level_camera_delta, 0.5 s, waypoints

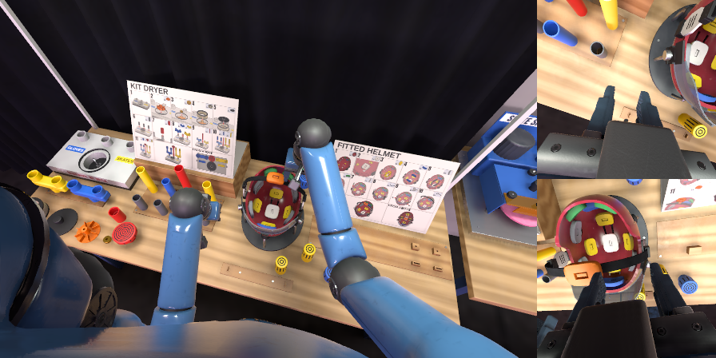R 90 657 447, -5 99 15, 98 8 -19, 61. L -179 738 365, 2 94 34, 100 0 -5, 32. Base. Head 14 56. Camera 971, 0 83 56, 100 0 0

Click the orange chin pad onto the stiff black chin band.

R605556457519485492500 L501500500500501501500 B501500500 E500500
